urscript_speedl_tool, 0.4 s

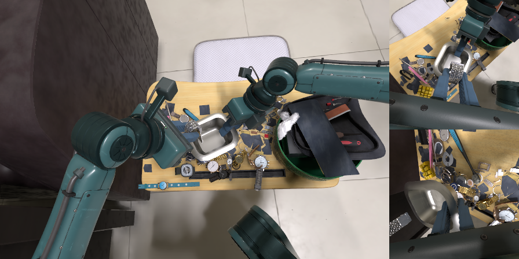R 25 589 208, -50 83 -24, 75 56 36, 15. L -60 450 158, 41 85 33, 63 0 -78, 19. Camera 729, -10 94 34, 99 10 0

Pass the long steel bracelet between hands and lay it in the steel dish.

speedl(in_tool([0.000, 0.000, 0.000, 0.00, 0.00, 0.00]), a=5) # right
rq_move(255) # right
speedl(in_tool([-0.062, 0.006, 0.118, 0.00, 0.00, 0.00]), a=5) # left
rq_move(255) # left
